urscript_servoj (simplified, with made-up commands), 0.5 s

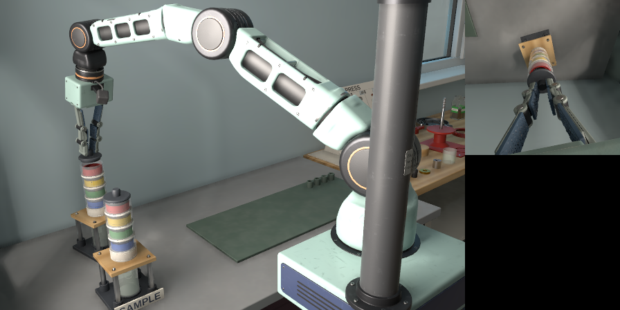R joints -19 53 6 45 -7 69 9, 711 250 1071, 24 5 -97, -24 97 0, 17. Torso joints 388. Base. Camera -412 620 1436, 76 -55 -34, -60 -80 -3
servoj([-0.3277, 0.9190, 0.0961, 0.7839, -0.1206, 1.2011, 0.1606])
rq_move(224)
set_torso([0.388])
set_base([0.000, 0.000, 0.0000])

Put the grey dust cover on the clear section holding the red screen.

servoj([-0.3243, 0.9302, 0.0972, 0.8028, -0.1176, 1.1782, 0.1598])
rq_move(230)
set_base([0.000, 0.000, -0.0002])
